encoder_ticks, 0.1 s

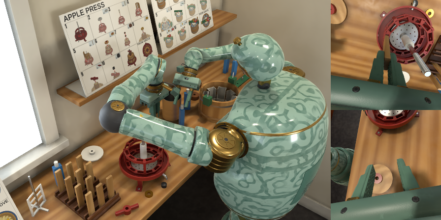R joints 90 46 -87 103 -82 75 -77, 442 -86 184, -17 63 -75, 96 27 1, 41. L joints 114 33 -94 111 -110 110 -139, 417 115 249, 0 0 -100, 0 100 0, 9. Torso joints 348. Base. Camera -287 916 1057, 51 -63 -59, -77 -63 1
3077,2569,1059,3223,1111,2900,1169,41,3339,2428,984,3310,795,3302,471,9,348,0,0,2048

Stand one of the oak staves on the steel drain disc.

3076,2569,1059,3223,1111,2900,1169,41,3331,2430,981,3315,789,3293,480,0,349,0,0,2048
